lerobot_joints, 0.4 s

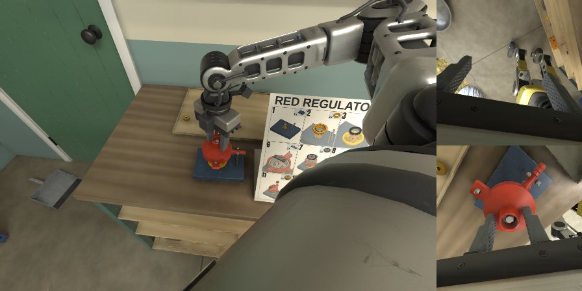R joints 83 66 -101 118 -101 76 -43, 370 -277 926, 0 0 -100, -100 -10 0, 42. L joints -3 124 36 118 -45 98 -137, 292 278 1247, 0 0 -100, 0 -100 0, 110. Torso joints 475. Base. Head -41 51. Camera 98 -50 1342, 48 -41 -77, -65 -76 0
{"right_j1.pos": 82.7, "right_j2.pos": 66.3, "right_j3.pos": -100.6, "right_j4.pos": 117.7, "right_j5.pos": -100.9, "right_j6.pos": 76.4, "right_j7.pos": -42.7, "right_grip.pos": 39, "left_j1.pos": -3.2, "left_j2.pos": 124.1, "left_j3.pos": 36.3, "left_j4.pos": 117.7, "left_j5.pos": -44.9, "left_j6.pos": 97.6, "left_j7.pos": -136.8, "left_grip.pos": 100, "t1.pos": 474.5, "forward.pos": 0.0, "left.pos": 0.0, "turn_left.pos": 0.0, "pan.pos": -40.5, "tilt.pos": 50.8}

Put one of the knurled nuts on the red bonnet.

{"right_j1.pos": 85.7, "right_j2.pos": 67.1, "right_j3.pos": -98.2, "right_j4.pos": 117.9, "right_j5.pos": -97.3, "right_j6.pos": 80.3, "right_j7.pos": -44.6, "right_grip.pos": 39, "left_j1.pos": -3.3, "left_j2.pos": 124.2, "left_j3.pos": 36.3, "left_j4.pos": 117.7, "left_j5.pos": -44.9, "left_j6.pos": 97.5, "left_j7.pos": -136.8, "left_grip.pos": 100, "t1.pos": 474.6, "forward.pos": 0.0, "left.pos": 0.0, "turn_left.pos": 0.0, "pan.pos": -40.5, "tilt.pos": 50.8}
